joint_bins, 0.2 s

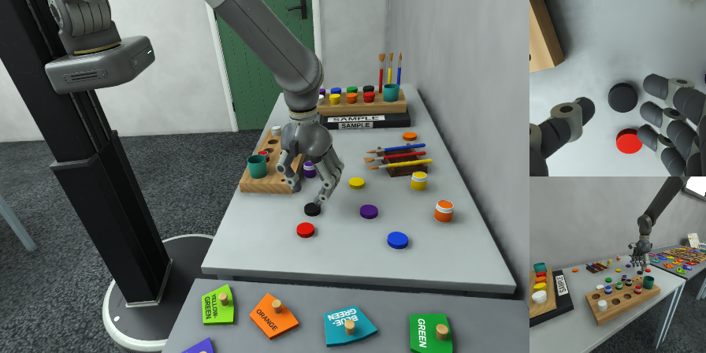R joints 44 64 22 86 -45 43 12, 589 -294 65, 0 0 -100, 87 -50 0, 46, tips 0 -36 176, 30 34 178, 0 34 178, -30 34 178. Torso joints 918. Base. Camera 549 -961 530, -8 84 -53, 99 0 -14

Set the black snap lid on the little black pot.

129 134 127 120 128 130 123 78 128 128 128 128 128 128 128 128 128 128 128 128 128 128 128 128
